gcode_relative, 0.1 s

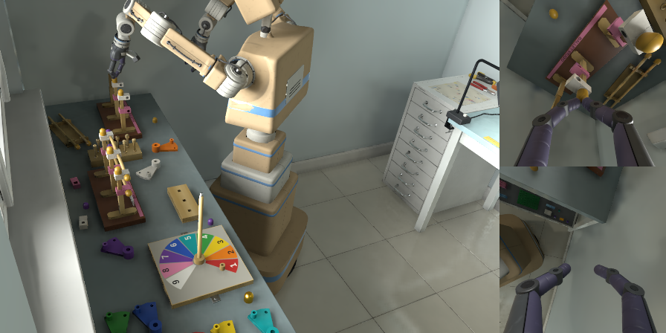R 421 -100 180, 37 -1 -93, 85 -40 34, 35, tips 0 -27 146, 0 25 146. L 566 243 223, 30 0 -95, -8 100 -2, 1, tips 0 7 145, 0 -11 146. Base. Camera -584 1604 1051, 29 -76 -58, -90 -42 9

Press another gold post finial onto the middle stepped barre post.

T2 G91 G1 X0.1 Y-0.1 Z1.5 A0.0 B0.0 C0.0 S0.0
